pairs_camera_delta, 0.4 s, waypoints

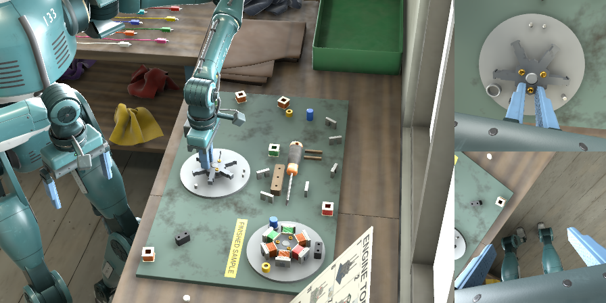R -289 70 1505, 5 74 67, -76 47 -46, 110. L -49 22 1839, 5 74 67, -29 65 -70, 16. Base. Camera 1301, -5 -74 -67

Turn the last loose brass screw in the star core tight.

R: position x=+0 y=+0 z=+0 | L: position x=+1 y=+0 z=-1 rotation rx=-2.5 ry=-37.1 rz=-33.4 | base forward=+0 left=+0 turn_left=+0.0
